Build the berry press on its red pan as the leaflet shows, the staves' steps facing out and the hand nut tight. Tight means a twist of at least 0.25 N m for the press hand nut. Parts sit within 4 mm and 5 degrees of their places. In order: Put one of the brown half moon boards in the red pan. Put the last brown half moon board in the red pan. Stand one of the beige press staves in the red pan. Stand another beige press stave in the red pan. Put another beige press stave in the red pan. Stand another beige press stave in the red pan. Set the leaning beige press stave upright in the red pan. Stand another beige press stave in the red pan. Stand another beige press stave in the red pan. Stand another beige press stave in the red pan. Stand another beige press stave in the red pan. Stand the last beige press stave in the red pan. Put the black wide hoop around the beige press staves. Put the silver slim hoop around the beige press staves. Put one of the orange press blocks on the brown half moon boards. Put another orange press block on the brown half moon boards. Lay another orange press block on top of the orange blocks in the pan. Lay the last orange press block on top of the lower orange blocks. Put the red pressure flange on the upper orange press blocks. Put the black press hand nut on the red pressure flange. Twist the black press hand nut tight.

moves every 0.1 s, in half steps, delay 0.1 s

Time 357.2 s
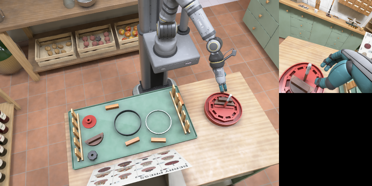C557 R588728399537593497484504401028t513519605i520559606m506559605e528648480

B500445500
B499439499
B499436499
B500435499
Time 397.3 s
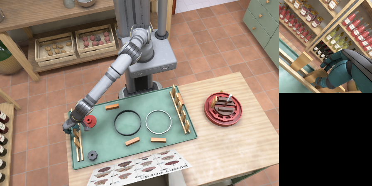C557 R401755358500600500402500482023t512522605i520557606m505557606e478686420

Rt501507499i499496499m500494498
Rt501508499i499495499m500494498
Rt501508499i499495499m500495499
Rt501507499i500496500m500495499
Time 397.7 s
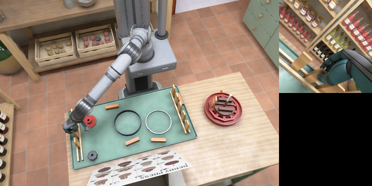C557 R401755358500600500402500482008t513530604i518552605m503550605e478686420

Rt501508498i500496499
Rt501510497i500495499m501494498
Rt500511497i499494499
hold
Rt499512496i499495498
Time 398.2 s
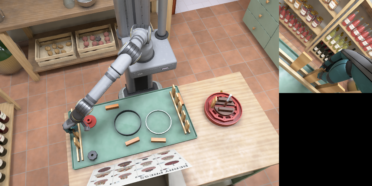C557 R401755358500600500402500482004t513532605i518549606m504549605e478686420

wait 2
R500488500
R500476500
R500458500
R500448500
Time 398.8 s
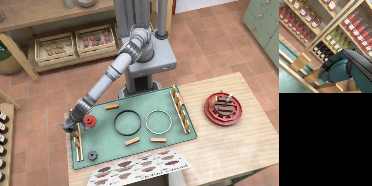C557 R401753358500600500402500482004t513533605i518549605m504549605e478685421

R500448500
R500454500
R500470500
hold
